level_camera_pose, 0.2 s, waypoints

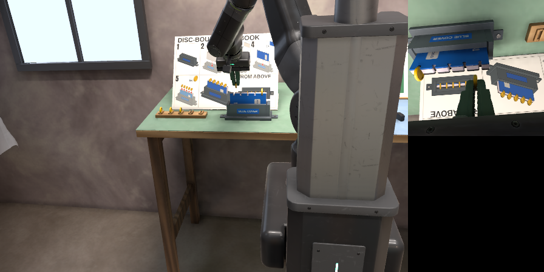R 85 412 1320, 9 88 47, -98 0 20, 4. Base. Camera 551, -3 42 90, 100 7 0
R521603580509588547402500520004 B500500500

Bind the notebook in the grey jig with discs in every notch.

R537603577509588546402500520000
